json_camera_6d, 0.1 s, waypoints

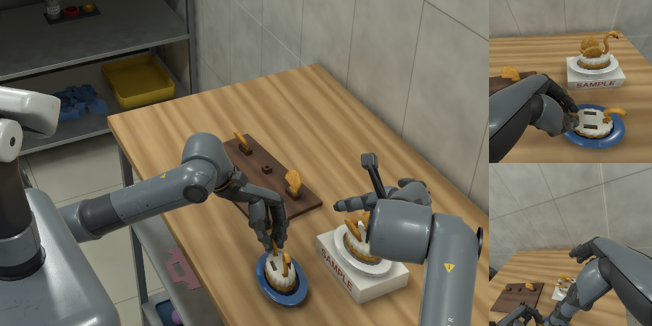R 200 54 1095, -40 3 91, 90 -18 40, 96, tips 17 -13 122, 29 106 124, 6 107 125, -18 107 121. L 52 151 1366, 20 97 14, -75 24 -62, 0, tips 17 -38 123, 25 -59 125, 6 -52 123, -13 -41 60. Base. Camera 1029, 0 -79 -62
{"right": {"position": [0.200, 0.054, 1.095], "rotation": [-0.173, -0.984, -0.045, 0.898, -0.176, 0.404], "gripper": 0.096, "thumb": [0.017, -0.013, 0.122], "index": [0.029, 0.106, 0.124], "middle": [0.006, 0.107, 0.125], "ring": [-0.018, 0.107, 0.121]}, "left": {"position": [0.052, 0.151, 1.366], "rotation": [0.636, -0.019, -0.771, -0.745, 0.241, -0.621], "gripper": 0.000, "thumb": [0.017, -0.038, 0.123], "index": [0.025, -0.059, 0.125], "middle": [0.006, -0.052, 0.123], "ring": [-0.013, -0.041, 0.060]}, "base": [0.000, 0.000, 0.000]}

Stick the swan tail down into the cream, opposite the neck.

{"right": {"position": [0.200, 0.054, 1.095], "rotation": [-0.173, -0.984, -0.045, 0.898, -0.176, 0.404], "gripper": 0.096, "thumb": [0.017, -0.013, 0.122], "index": [0.029, 0.106, 0.124], "middle": [0.006, 0.107, 0.125], "ring": [-0.018, 0.107, 0.121]}, "left": {"position": [0.052, 0.159, 1.371], "rotation": [0.637, -0.018, -0.770, -0.745, 0.240, -0.622], "gripper": 0.000, "thumb": [0.017, -0.041, 0.122], "index": [0.025, -0.055, 0.124], "middle": [0.006, -0.052, 0.123], "ring": [-0.013, -0.041, 0.060]}, "base": [0.000, 0.000, -0.001]}
